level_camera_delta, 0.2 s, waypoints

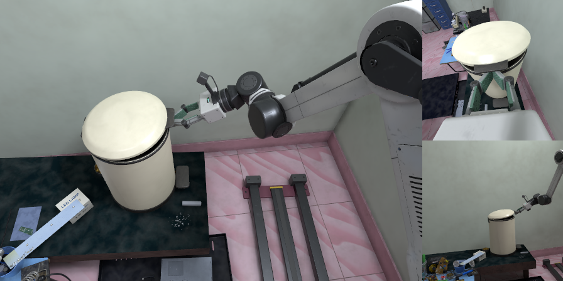R -88 693 571, -88 48 -6, -7 0 100, 0. Camera 1315, 3 81 59, 100 -3 0

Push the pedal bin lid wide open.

R451408497500500500501
